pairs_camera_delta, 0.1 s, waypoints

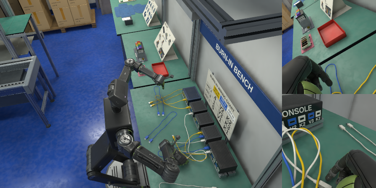R 327 478 1583, 48 40 78, 56 55 -62, 10, tips 15 29 124, 15 64 126, 6 44 74, -10 40 66, -21 39 60. L 193 -65 1929, 24 66 71, 18 69 -70, 11, tips 15 -28 125, 15 -66 125, 6 -43 74, -10 -40 66, -21 -39 60. Base. Camera 1498, -8 -71 -70

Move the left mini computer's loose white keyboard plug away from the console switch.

R: rotation rx=+0.0 ry=+0.0 rz=+0.3 grip=-5 thumb thumb_x=+0 thumb_y=+5 thumb_z=+0 index index_x=+1 index_y=-6 index_z=+0 middle middle_x=+0 middle_y=+0 middle_z=+0 ring ring_x=+0 ring_y=+0 ring_z=+0 little little_x=+0 little_y=+0 little_z=+0 | L: position x=+0 y=+0 z=+0 grip=-1 thumb thumb_x=+0 thumb_y=+1 thumb_z=-1 index index_x=+0 index_y=+0 index_z=+0 middle middle_x=+0 middle_y=+0 middle_z=+0 ring ring_x=+0 ring_y=+0 ring_z=-1 little little_x=+0 little_y=+0 little_z=+0 | base forward=+0 left=+0 turn_left=+0.0
